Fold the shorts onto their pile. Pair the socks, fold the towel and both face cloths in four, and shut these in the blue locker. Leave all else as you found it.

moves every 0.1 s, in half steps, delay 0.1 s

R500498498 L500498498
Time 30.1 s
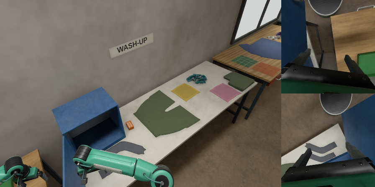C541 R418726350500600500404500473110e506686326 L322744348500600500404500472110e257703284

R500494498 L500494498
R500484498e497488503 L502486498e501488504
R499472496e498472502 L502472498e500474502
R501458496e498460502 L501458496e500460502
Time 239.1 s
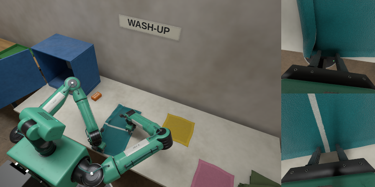C545 R485806444500600500537500593048e531710375 L426801401500600500589500455045e385693463

L488424551
L490438568
L491452578
L493464587
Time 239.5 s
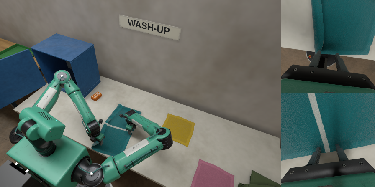C545 R485806444500600500537500593048e531710375 L424786411501600500589500455045e370682467

L494472583
L493484554
L497494520
hold
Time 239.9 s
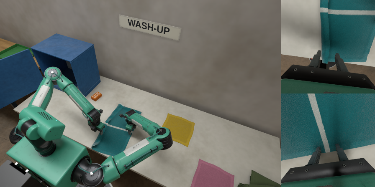C545 R485806444500600500537500593048e531710374 L423780426501600500589499455045e356681471

hold
hold
hold
L503514513501500504500
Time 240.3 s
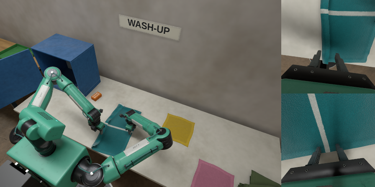C545 R485806444500600500537500593048e531710375 L423780427500600500589500455045e356681471

L508532525502500507500
L511542530504500507500e527522501
L511540528504500507500
L510540525504500507500
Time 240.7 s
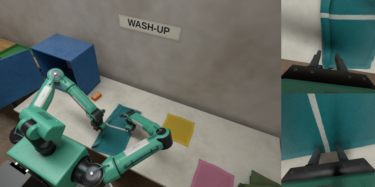C545 R485806444500600500537500593048e531710375 L425787432496600502589505455045e359684472

L508542525504500507500
L507546521504500507500
L505546518504500507500
L505548514505500505500
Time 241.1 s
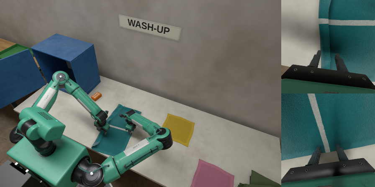C545 R485806444500600500537500593048e531710375 L427796436490599504589511455045e365689472

L504544509505500505500
L503528505
hold
L498500499502500501500
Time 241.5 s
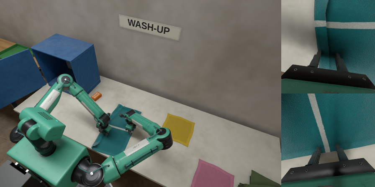C545 R485806444500600500537500593048e531710374 L428804438486599507588515455045e370695471

hold
hold
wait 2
L490498499
L482496499
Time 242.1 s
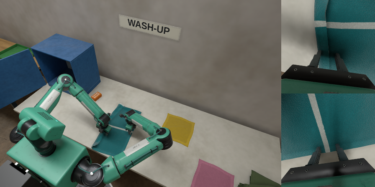C545 R485806444500600500537500593048e531710375 L428804438486599507588516455045e371695471

L472496503
L465496507
L461498512e471490509
L461500512
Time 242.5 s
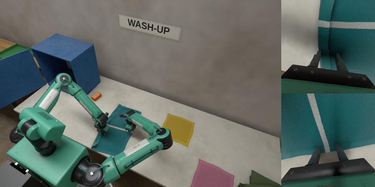C545 R485806444500600500537500593048e531710374 L423803439486599507588516455045e367693472

L461500512
L462498510
L461498512
L461498512
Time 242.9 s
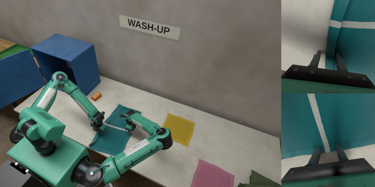C545 R485806444500600500537500593048e531710374 L416803441486599507588516455045e360691474

L462498510
L462498510e457512513
L464500511e452524518
L465496513e450518515
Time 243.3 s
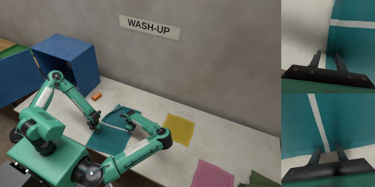C545 R485806444500600500537500593048e531710374 L408803444486599508588516455045e353691476

L484470522e460490503
L504442530e468468495
L526434542e479466492
L536442549e493478494
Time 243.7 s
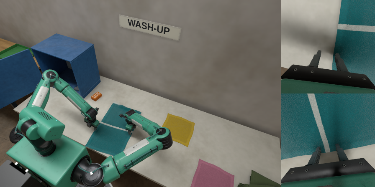C545 R485805444500600500537500593048e531710374 L405798449486599508588515455045e344690477

L545454556e505488495
L550462559e513494497
L552468560e521502498
L554472560e525506499
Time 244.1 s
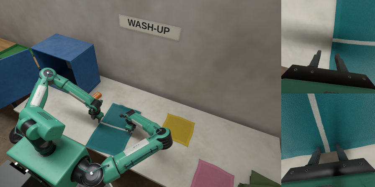C545 R485806444500600500537500593048e531710375 L414787460486599507588516455045e344686476

L555476558e532508498
L556478559e536510497
L556480561e540514497
L553482556e538516496
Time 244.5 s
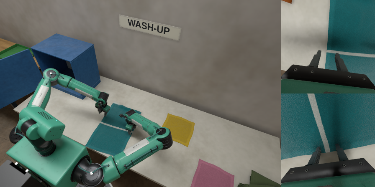C545 R485806444500600500537500593048e531710375 L425782473486599507588516455045e350687475

L534490534e525514499
L511496513e513506499
L498498501
hold
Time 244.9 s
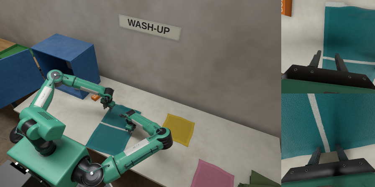C545 R485806444500600500537500593048e531710375 L433780481486599507588516455045e355689475

hold
hold
L494502492501484498500
L489506487502470494500
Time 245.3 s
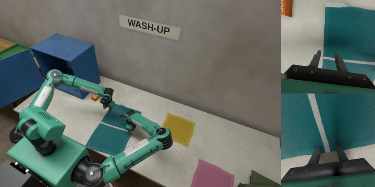C545 R485806444500600500537500593048e531710375 L432780481486599508588516456045e355689475

L486508484504464493500
L486508484504464495500
L486510484502462494500
L488510484502462494500
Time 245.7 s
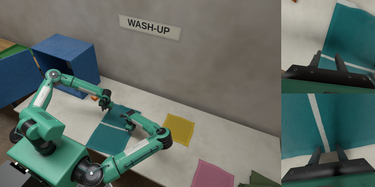C545 R485806444500600500537500593048e531710374 L430782478488599506597513480045e353688475

L488510484502464494500
L488512484504464495500
L487512486504464495500
L487512486501464496503
